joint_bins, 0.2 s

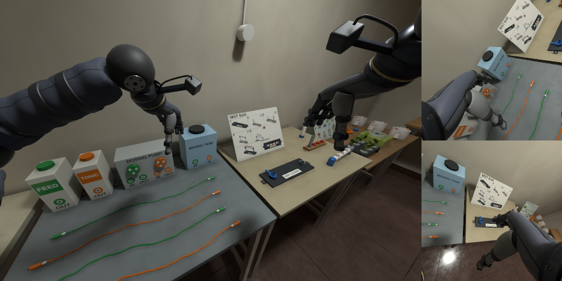R joints 132 54 -85 110 -84 97 -124, 455 -221 418, 0 0 -100, 100 0 0, 96, tips 15 -12 123, 21 106 124, 4 106 125, -13 107 122, -28 104 102. L joints 113 43 -76 110 82 -97 65, 501 152 353, 0 0 -100, -100 0 0, 96, tips 15 12 123, 21 -106 124, 4 -106 125, -13 -107 122, -28 -104 102. Torso joints 646. Base. Head 5 30. Camera 141 8 563, 86 8 -50, 9 -100 0

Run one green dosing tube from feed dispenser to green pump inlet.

128 128 128 128 128 128 128 255 128 128 128 128 128 128 128 128 128 128 128 128 128 128 128 128 128 128 128 128 128 128 255 128 128 128 128 128 128 128 128 128 128 128 128 128 128 128 128 128 128 153 128 128
